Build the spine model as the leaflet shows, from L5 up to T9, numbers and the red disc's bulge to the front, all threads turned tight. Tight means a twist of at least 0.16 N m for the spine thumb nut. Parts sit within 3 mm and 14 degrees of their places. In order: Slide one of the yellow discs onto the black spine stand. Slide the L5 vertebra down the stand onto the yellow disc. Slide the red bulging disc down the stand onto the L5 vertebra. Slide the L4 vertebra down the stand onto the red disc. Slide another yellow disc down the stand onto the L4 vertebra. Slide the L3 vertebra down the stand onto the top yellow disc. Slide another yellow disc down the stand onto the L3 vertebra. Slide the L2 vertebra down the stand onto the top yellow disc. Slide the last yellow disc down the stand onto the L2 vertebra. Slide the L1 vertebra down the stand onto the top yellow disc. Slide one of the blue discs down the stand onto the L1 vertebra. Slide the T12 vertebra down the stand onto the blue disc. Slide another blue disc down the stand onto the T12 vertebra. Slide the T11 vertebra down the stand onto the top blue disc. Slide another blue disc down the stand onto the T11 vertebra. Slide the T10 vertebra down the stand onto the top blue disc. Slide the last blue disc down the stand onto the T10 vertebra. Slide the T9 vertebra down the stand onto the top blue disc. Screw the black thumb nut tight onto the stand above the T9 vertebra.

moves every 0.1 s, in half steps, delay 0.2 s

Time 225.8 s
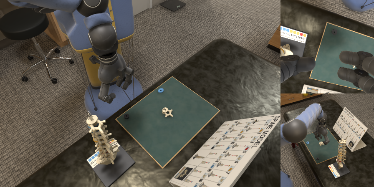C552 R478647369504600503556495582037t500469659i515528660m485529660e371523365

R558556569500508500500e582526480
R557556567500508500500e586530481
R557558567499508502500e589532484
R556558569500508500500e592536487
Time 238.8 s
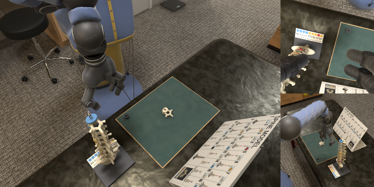C552 R470638354500600500560500580064t500456670i515543672m485542672e369517371

R571572546501490498500e577538469
R571572544501490498500e581542470
R572574542501492498500e582544472
R572572542501492498500e583546475
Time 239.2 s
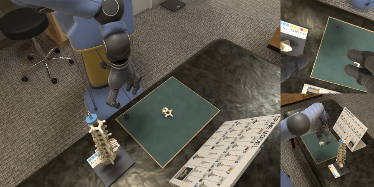C552 R486654364500600501553499585064t500456670i515543672m485542672e387524365

R572574542501490498500e585548477
R572572542501490496500e587548484
R572574542501492496500
R572572542501492498500
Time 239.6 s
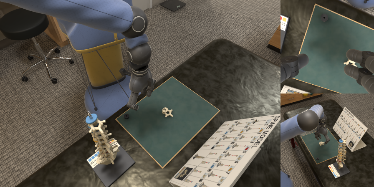C552 R501670373501600502547498588064t500456670i515543672m485542672e407533361

R572572542499490498500
R570572541499490498500e587554500
R561562537499492498500e576546504
R549546527e555540502
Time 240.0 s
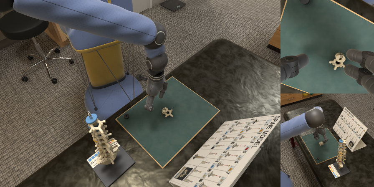C552 R517687382501600502541498591064t500456670i515543672m485542672e427544360

R527526515501498498500e527524499
Re507512498
hold
hold
